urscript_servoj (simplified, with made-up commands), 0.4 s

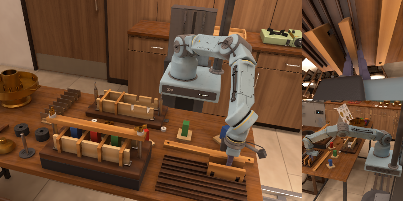R joints -38 69 -37 59 19 74 72, 682 258 53, 0 0 -100, -100 1 0, 11. Torso joints 590. Base. Camera 1417 124 704, -84 -19 -51, -24 97 5
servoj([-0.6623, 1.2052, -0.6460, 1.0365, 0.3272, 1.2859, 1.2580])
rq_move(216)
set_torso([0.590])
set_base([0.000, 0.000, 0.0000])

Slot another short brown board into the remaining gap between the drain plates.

servoj([-0.6635, 1.1944, -0.6485, 1.0335, 0.3159, 1.3022, 1.2559])
rq_move(255)
set_base([0.000, 0.000, 0.0001])
